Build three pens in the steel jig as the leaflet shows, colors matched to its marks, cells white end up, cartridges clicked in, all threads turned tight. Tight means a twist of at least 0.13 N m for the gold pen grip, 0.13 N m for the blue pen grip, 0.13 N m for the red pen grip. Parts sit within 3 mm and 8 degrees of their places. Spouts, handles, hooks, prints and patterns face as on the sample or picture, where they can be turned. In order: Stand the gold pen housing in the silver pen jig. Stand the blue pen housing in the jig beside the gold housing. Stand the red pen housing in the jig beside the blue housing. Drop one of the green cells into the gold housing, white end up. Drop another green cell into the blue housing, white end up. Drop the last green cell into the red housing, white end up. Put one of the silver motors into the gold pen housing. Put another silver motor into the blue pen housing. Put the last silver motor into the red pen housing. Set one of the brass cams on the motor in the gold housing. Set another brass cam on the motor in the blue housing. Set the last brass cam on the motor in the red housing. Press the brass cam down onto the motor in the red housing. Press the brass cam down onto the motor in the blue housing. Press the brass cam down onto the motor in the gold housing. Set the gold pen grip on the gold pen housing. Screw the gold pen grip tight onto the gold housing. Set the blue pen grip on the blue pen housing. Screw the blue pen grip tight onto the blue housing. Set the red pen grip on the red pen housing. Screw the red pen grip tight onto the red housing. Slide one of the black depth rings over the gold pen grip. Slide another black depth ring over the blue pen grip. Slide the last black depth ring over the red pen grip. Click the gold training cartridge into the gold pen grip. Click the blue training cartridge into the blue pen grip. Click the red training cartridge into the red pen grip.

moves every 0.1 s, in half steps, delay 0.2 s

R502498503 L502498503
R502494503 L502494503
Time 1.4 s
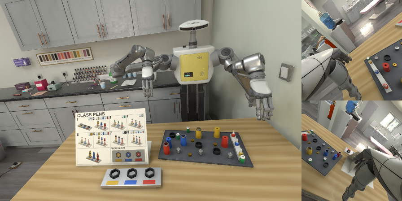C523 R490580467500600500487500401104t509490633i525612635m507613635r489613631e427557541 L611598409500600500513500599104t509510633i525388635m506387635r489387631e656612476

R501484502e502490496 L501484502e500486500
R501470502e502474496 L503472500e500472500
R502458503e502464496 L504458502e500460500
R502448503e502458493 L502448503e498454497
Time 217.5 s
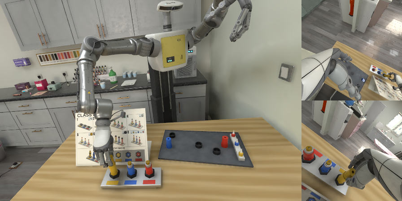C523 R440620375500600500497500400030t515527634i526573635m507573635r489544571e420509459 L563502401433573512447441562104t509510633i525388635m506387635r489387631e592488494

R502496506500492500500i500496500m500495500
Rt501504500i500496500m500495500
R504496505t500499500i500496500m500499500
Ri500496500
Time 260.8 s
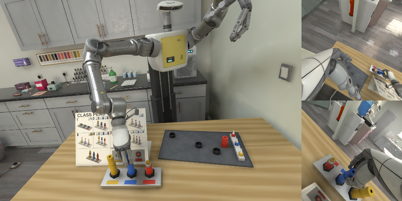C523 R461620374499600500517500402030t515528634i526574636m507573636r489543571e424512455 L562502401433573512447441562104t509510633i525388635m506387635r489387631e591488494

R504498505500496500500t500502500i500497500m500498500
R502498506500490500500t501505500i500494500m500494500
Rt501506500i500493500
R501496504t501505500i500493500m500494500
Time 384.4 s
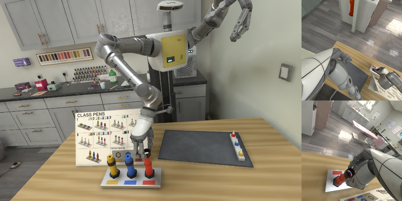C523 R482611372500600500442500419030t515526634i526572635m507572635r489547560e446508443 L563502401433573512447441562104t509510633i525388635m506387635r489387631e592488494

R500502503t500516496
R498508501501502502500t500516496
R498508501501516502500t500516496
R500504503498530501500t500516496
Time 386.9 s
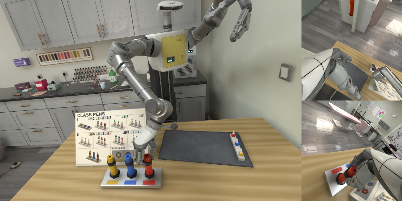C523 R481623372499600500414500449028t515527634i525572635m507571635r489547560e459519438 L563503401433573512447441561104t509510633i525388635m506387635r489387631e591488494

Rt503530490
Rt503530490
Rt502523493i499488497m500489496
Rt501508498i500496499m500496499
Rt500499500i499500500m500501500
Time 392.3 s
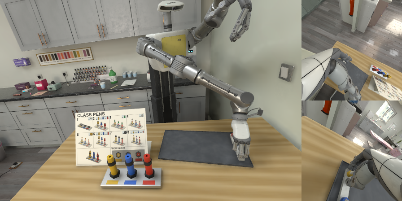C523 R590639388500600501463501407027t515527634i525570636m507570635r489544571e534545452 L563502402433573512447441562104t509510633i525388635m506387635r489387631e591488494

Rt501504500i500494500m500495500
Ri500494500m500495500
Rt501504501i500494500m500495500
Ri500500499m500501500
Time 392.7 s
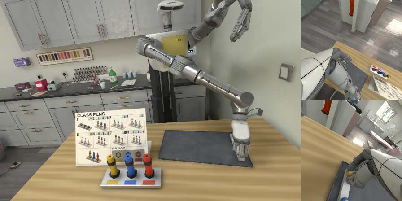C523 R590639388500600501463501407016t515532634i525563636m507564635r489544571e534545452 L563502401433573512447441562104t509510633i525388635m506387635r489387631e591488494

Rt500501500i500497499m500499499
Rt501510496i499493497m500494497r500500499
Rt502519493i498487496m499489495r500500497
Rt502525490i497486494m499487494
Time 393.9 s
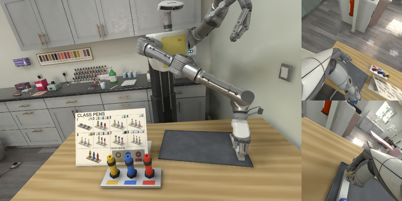C523 R589636388500600500463500407009t516535634i527559636m507562635r489544563e531540449 L563502401433573512447441562104t509510633i525388635m506387635r489387631e591488494

R422440496500508500500t502524491
R400450493500510500500t502524491r499501499
R392462494500510500500t502524491r499501499
R390472493501510502500t502524491
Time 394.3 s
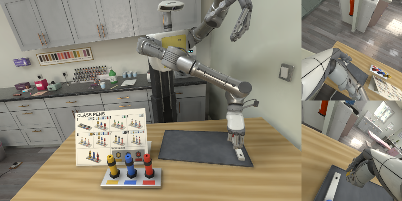C523 R578624387500600499460500408009t516535634i526559636m507561635r489545561e516526440 L563502401432573512447441562104t509510633i525388635m506387635r489387631e591488494

R390476493501510502500t502524491
R390478493501510502500t502524491
R390478493501508502500t502524491
R388478492501510502500t502524491
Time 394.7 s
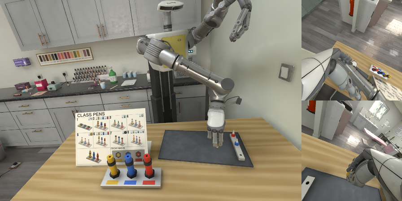C523 R555618385501600499453500411009t516535634i526559636m507561635r488546560e497518435 L563502401433573512447441562104t509510633i525388635m506387635r489387631e591488494

R387478493501510502500t502524491
R390476493501510502500t502524491
R391476495501510502500t502524491
R391478495501510502500t503524491
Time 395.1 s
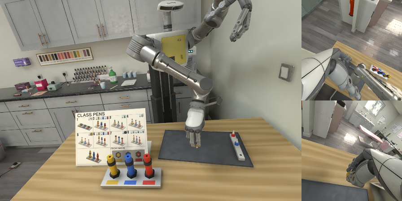C523 R528614383500600499447500415009t516535634i526559636m507561635r488546560e478511435 L563502401433573512447441562104t509510633i525388635m506387635r489387631e591488494

R391478495500510500500t503524491
R392478494500510500500t503524491
R391476492500510500500t503524491
R390476493501510502500t503524491
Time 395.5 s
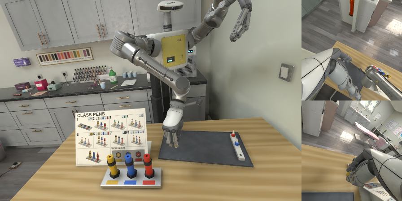C523 R505609381501600500441500419009t516535634i526559636m507561635r488546560e460506438 L563502401433573512447441562104t509510633i525388635m506387635r489387631e591488494

R391476495501508502500t503524491e435484527
R391478495501508502500t503524491e441484528
R392476494500510500500t503524491e442488529
R392478494498510501500t503524491e441494532
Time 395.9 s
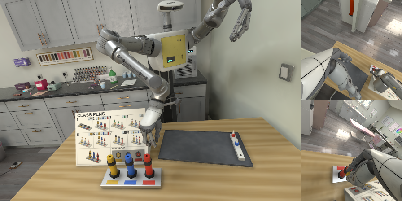C523 R485606379500600500437500423009t516535634i526559636m507561635r488546560e444502445 L563502401433573512447441562104t509510633i525388635m506387635r489387631e591488494

R390478493498510501500t503524491e449492532
R390482493500510500500t503524491
R392488494500510500500t503524491
R402508497500508500500t503524491
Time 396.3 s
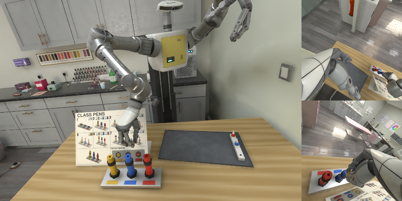C523 R461602377500600500431500428009t516535634i526559636m507561635r488546560e432499452 L563502401433573512447441562104t509510633i525388635m506387635r489387631e591488494

R419524496498506501500t503524491
R449532499498504501500t503524491
R478530501t503524491
R498516504t503524491
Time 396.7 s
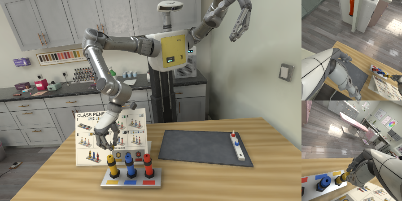C523 R442605376500600500427500431009t516535634i526559636m507561635r488546560e426502456 L562502402433573512447441562104t509510633i525388635m506387635r489387631e591488494

R502502503t503524491
Rt503524491
R501496504t503524491
Rt503524491
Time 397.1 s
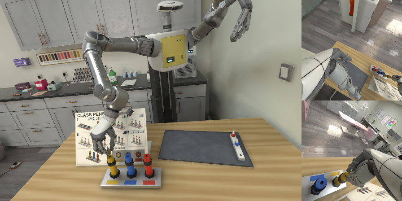C523 R441608376500600500427500432009t516535634i526559636m507561635r488546560e427503455 L563502401433573512447441562104t509510633i525388635m506387635r489387631e591488494

R498502501t503524491
R497506500502502499500t503524491
R498508501502516499500t503524491
R501504504500530500500t503524491
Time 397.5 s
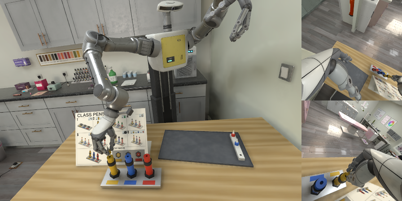C523 R440609375501600500427500432009t516535634i526559636m507561635r488546560e427504455 L563502401433573512447441562104t509510633i525388635m506387635r489387631e591488494

R504502505500536500500t503524491
R502500503500536500500t503524491
R502504503500524500500t503524491
R501510504t503524491
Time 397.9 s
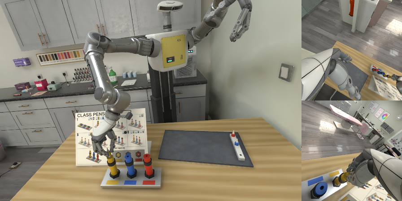C523 R440610375501600500414501448009t516535634i526559636m507561635r488546560e431506451 L563502401433573512447441562104t509510633i525388635m506387635r489387631e591488494

R502516506t503524491
R502522506
R502526503
R504532505
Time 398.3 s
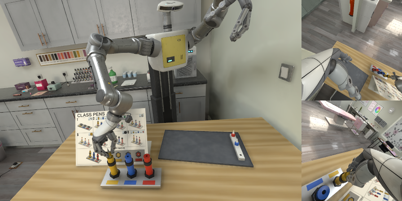C523 R440612376501600500411501455009t516535633i526558636m507561635r488546560e433508450 L563502402433573512447441562104t509510633i525388635m506387635r489387631e591488494

R504534505t502524492i496487495m498488495
R504532505t502523492
R504530505t502523492
R502528506t502523492
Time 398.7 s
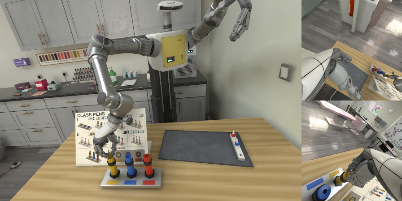C523 R441614375501600499411500455008t516536633i526559636m506561635r488546560e434509449 L563502402432573512447441562104t509510633i525388635m506387635r489387631e591488494

R499520506t502523492
R499508506t502523492
R498500504t502523492e508494497
R498496504t502523491e506494498
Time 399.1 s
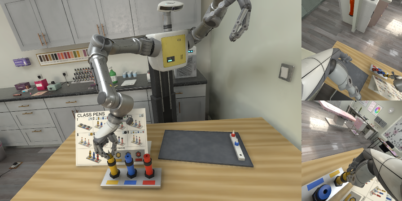C523 R441613375501600499411501455008t516536633i526559636m505561635r488546560e433509450 L563502402433573512447441562104t509510633i525388635m506387635r489387631e590488494

R502498506t502524491
R502502506t502524491
Rt502524491
Rt502524491
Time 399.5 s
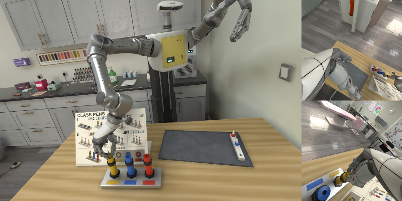C523 R440613375501600500411501455009t516535633i525559636m505561635r488546560e434507450 L563502401433573512447441561104t509510633i525388635m506387635r489387631e591488494

Rt502524491
Rt502524491
Rt502518494i498490496m500491496
Rt500506499i499497499m500497499
Rt500499500i500501500m500501500
hold
Ri500501500m500501500
Rt500499500m500501500
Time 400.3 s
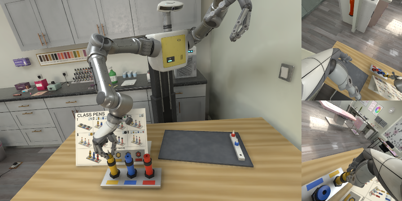C523 R440613375501600500411501455012t516533634i526561636m505562635r488546560e434507449 L563502401433573512447441562104t509510633i525388635m506387635r489387631e591488494

Rt500497500i499503500m500503500
Rt499493500i500509499m500509500r500499503
Rt498491500i501518499m501513500r501498506
Rt499491500i500516499m501513500r501497507
Rt499495500i500508500m501507500r500498507
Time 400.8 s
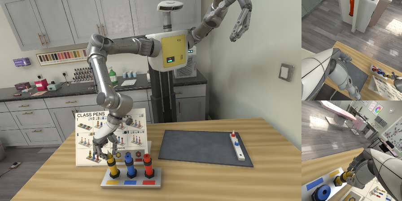C523 R440614375501600500411501455027t515527634i526570635m506571635r489545563e434508449 L563502401433573512447441562104t509510633i525388635m506387635r489387631e591488494

Rt500499500m501502500
R501494504t500502500r500500503
R501480504i500499500
R504462505
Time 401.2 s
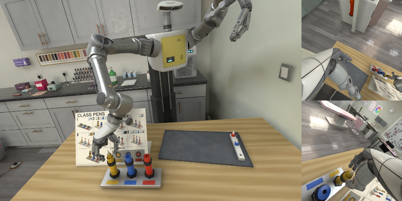C523 R440613376501600500411501454038t514523634i526578635m507577635r489543570e434508450 L563502401433573512447441562104t509510633i525388635m506387635r489387631e591488494

R520444507500498500500
R540438513r500500501
R573458517500494500500
R597488522500492500500
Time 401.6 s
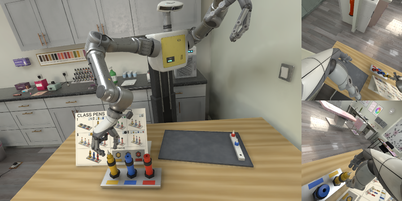C523 R444604376501600500411501453037t514524634i526577635m507577635r489543571e432502452 L562502401433573512447441562104t509510633i525388635m506387635r489387631e591488494

R611508524500490500500
R613514523500492500500
R609516525501492502500e568508464
R609516525500490500500e571512464
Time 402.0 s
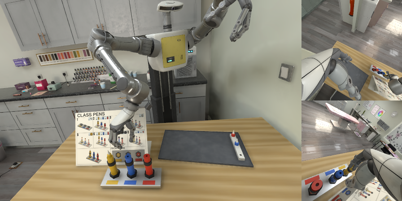C523 R466604380501600500414501448037t514524634i526577635m507577635r489543572e440502447 L563502401433573512447441561104t509510633i525388635m506387635r489387631e591488494

R611512527500490500500
R608514526500492500500
R609514525500492500500
R609516525500490500500
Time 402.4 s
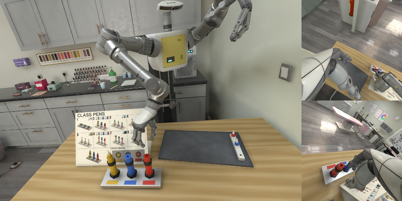C523 R489607385500600500418500443037t514524634i526577635m507577635r489543572e453504441 L563502401433573512447441562104t509510633i525388635m506387635r489387631e592488494

R609514525500490500500
R609514525500490500500
R609514525500492500500
R609514525500492500500e590524489
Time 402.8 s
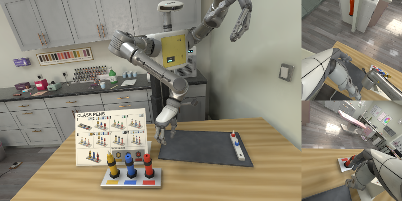C523 R512611389500600500422500437037t514524634i526577635m507577635r489543572e469508436 L563502401433573512447441562104t509510633i525388635m506387635r489387631e591488494

R609512525499490498500e588524493
R609512525499490498500e589526498
R608514526500492500500
R607514525500492500500
